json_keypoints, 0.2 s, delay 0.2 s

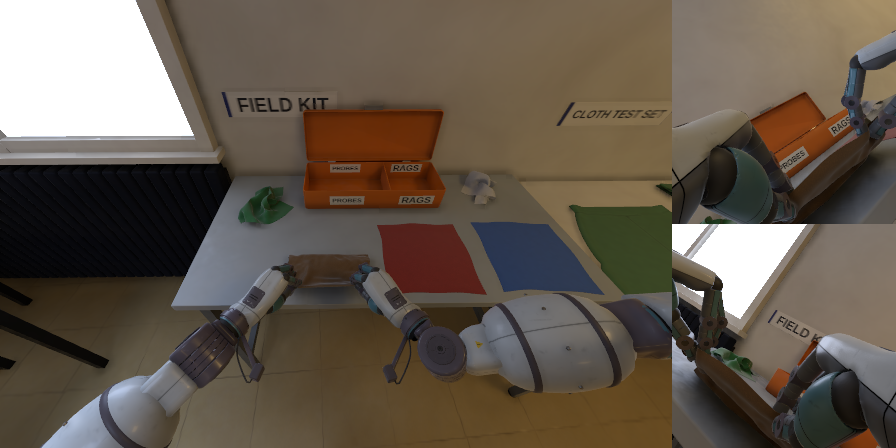R 535 -62 879, 60 34 -73, 63 36 69, 0, tips 23 56 151, 30 71 154, 6 66 152. L 537 111 882, 61 -34 -72, -63 35 -70, 0, tips 19 -49 154, 27 -62 155, 5 -61 155. Base. Head 0 45. Camera 195 0 1450, 71 0 -71, 0 -100 0
{"right": {"points": [463.8, -103.5, 965.6, 529.2, -66.1, 871.6, 541.8, -58.9, 885.4], "thumb": [23.4, 55.7, 151.0], "index": [30.1, 71.1, 154.3], "middle": [6.1, 65.7, 152.4]}, "left": {"points": [464.6, 152.0, 968.4, 531.0, 114.5, 875.2, 543.6, 107.5, 889.1], "thumb": [18.6, -49.2, 154.4], "index": [27.5, -62.1, 154.5], "middle": [5.4, -61.3, 154.7]}, "base": [0.0, 0.0, 0.000], "head": [0.001, 0.786]}

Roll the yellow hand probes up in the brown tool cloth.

{"right": {"points": [451.8, -106.3, 939.4, 521.1, -65.9, 849.6, 532.9, -58.9, 864.2], "thumb": [24.6, 77.2, 141.1], "index": [28.8, 53.5, 146.8], "middle": [6.8, 61.3, 149.6]}, "left": {"points": [452.0, 156.0, 941.6, 523.7, 114.6, 854.2, 535.3, 108.0, 869.1], "thumb": [24.2, -80.6, 141.9], "index": [28.2, -43.2, 146.7], "middle": [6.6, -52.0, 149.7]}, "base": [-0.1, 0.0, 0.000]}
